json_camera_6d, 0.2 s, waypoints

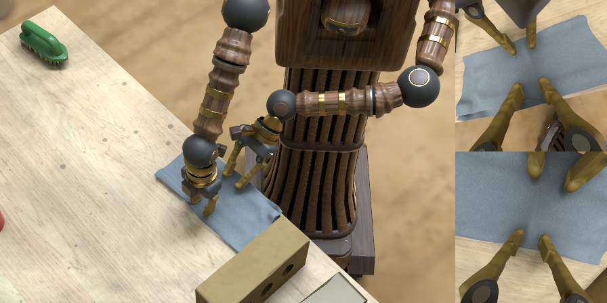R -58 120 1638, -1 58 81, 70 58 -41, 27. L 17 61 1676, -51 79 34, -66 -61 44, 28. Camera 1422, 1 -58 -82
{"right": {"position": [-0.058, 0.120, 1.638], "rotation": [0.713, -0.566, 0.414, 0.701, 0.582, -0.413], "gripper": 0.027}, "left": {"position": [0.017, 0.061, 1.676], "rotation": [-0.556, 0.004, -0.831, -0.657, -0.615, 0.436], "gripper": 0.028}}

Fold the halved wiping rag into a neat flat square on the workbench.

{"right": {"position": [-0.058, 0.122, 1.641], "rotation": [0.714, -0.567, 0.410, 0.700, 0.580, -0.417], "gripper": 0.027}, "left": {"position": [0.017, 0.063, 1.679], "rotation": [-0.561, 0.002, -0.828, -0.650, -0.620, 0.439], "gripper": 0.028}}
